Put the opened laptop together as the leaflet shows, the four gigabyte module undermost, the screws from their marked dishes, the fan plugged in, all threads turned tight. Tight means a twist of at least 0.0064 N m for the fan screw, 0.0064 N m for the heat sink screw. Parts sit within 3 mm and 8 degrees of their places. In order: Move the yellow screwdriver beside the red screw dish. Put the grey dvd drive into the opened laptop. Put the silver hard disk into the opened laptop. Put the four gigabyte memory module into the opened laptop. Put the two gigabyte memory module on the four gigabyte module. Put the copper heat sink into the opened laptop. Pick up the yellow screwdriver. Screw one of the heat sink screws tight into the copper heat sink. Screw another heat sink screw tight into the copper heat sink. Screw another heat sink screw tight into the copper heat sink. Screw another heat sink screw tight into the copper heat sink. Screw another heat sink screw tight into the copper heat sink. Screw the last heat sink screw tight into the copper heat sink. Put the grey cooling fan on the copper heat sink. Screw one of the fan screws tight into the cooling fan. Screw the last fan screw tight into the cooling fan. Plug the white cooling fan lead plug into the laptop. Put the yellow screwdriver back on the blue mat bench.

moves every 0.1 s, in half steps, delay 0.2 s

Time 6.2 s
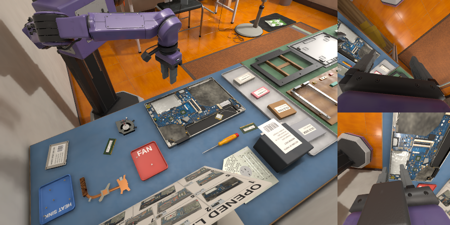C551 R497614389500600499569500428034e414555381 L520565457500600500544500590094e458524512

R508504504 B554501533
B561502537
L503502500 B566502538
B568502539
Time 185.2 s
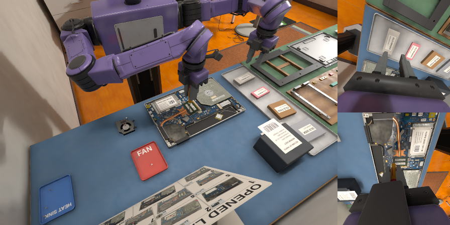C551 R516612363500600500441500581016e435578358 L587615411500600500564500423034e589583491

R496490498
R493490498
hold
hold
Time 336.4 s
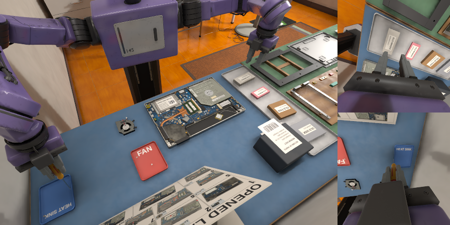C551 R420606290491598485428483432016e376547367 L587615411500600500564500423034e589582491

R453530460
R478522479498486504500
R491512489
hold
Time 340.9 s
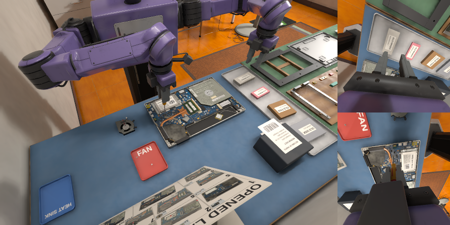C551 R491611360500600500449500586016e409569353 L587615411500600500564500423034e589582491

R499502498
R500502497
R500504497
R499504498
R500504500
R500504500
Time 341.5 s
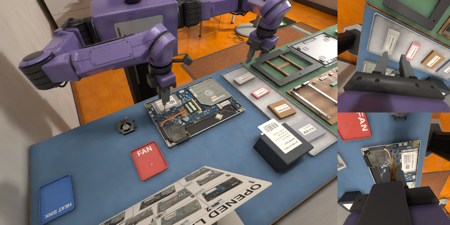C551 R492612360500600500449500586016e409570353 L587615411500600500564500423034e589582491

hold
R500502500
hold
hold
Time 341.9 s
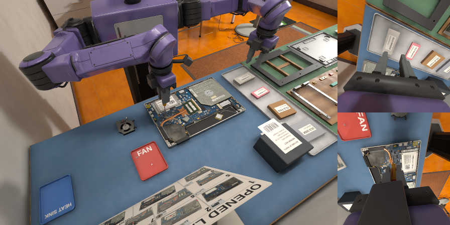C551 R492612360500600500449500586016e409570353 L587615411500600500564500423034e589582491

hold
hold
R500496500
R500494500
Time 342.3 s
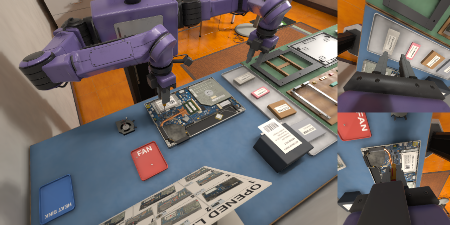C551 R491612360500600500449500586016e409570353 L587615411500600500564500423034e589582491

hold
hold
R500500500
R500504500
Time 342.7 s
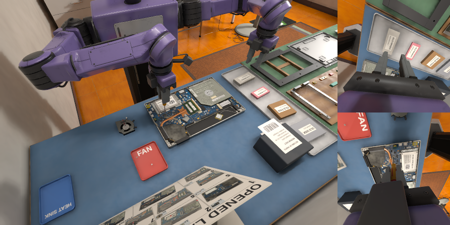C551 R492612360500600500449500586016e409570353 L587615411500600500564500423034e589582491

hold
R498506501
hold
hold
hold
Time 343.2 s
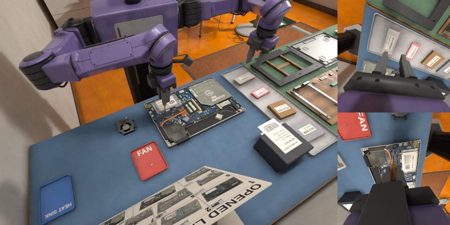C551 R492612360500600500449500586016e409570353 L587615411500600500564500423034e589582491

hold
R500500497
hold
hold
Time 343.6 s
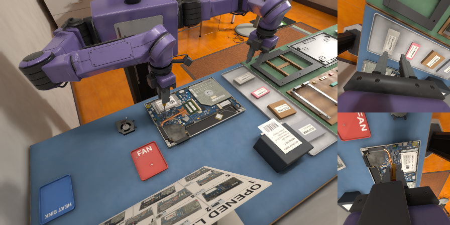C551 R491612360500600500449500586016e409570353 L587615411500600500564500423034e589582491

R500496500
R500492500
R500494500
hold
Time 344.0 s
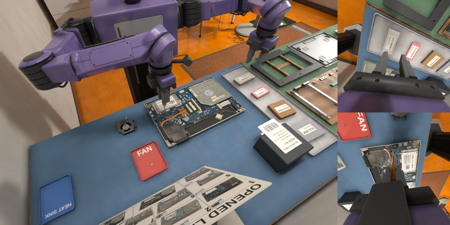C551 R491612360500600500449500586016e409570353 L587615411500600500564500423034e589582491

R500502500
R498504501
R498506501
hold
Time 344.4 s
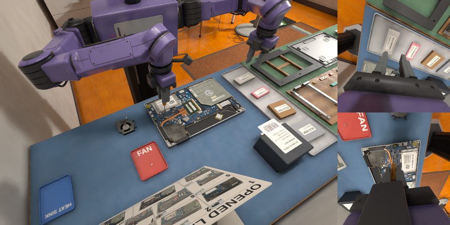C551 R491611360500600500449500586016e409569353 L587615411500600500564500423034e589582491

hold
R500502500
hold
hold
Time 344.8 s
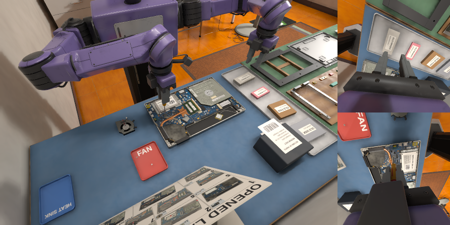C551 R491612360500600500449500586016e409570353 L587615411500600500564500423034e589582491

hold
R500496500
R500492500
R497488500
R493488498
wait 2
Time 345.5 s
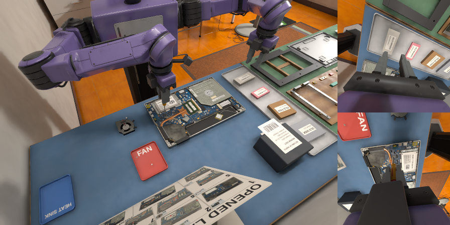C551 R491612360500600500449500586016e409569353 L587615411500600500564500423034e589582491

hold
hold
R504508502
R505516503500508500500e506514498
R507516502500548500500e506498501
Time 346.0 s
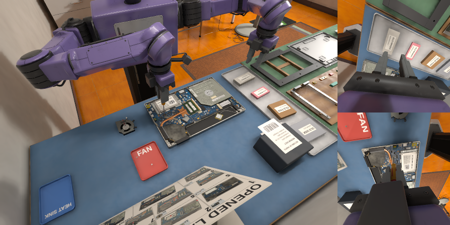C551 R491611360500600500449500586016e408569353 L587615411500600500564500423034e589582491

R504510499500598500500e499470506
R502504499500638500500e496446511
R500504497500658500500
R498504497500666500500e494432518
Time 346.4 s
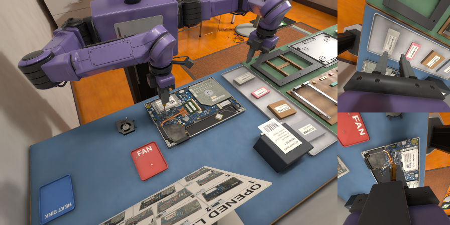C551 R491612360500600500466500594016e409568353 L587615411500600500564500423034e589582491

R498504497500670500500
R498504497500670500500e499432524
R499504498500670500500
R497504500500670500500e504434530
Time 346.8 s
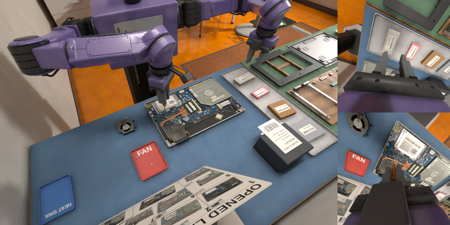C551 R491612360500600500548500588016e408558355 L587615411500600500564500423034e589582491

R497504500500670500500
R497504500500670500500e508434537
R497504500501670502500
R498504501501670502500
